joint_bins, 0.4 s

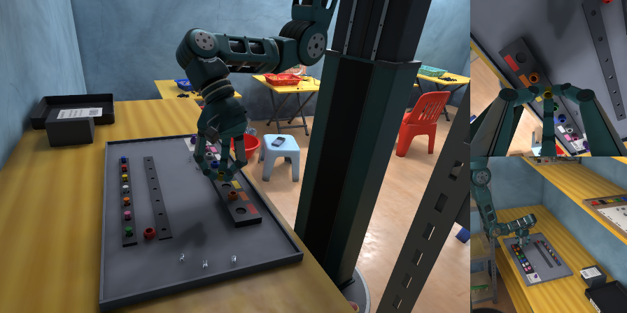R joints 0 5 91 40 -105 79, 389 67 72, 1 1 -100, 31 -95 0, 15, tips 0 -16 152, 13 7 152, -14 8 152. Torso joints 794. Base. Camera 671 536 394, -50 -74 -46, -84 54 5

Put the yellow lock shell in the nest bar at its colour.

133 121 124 120 120 98 1 128 128 128 128 128 128 128 128 128 128 128 128 128
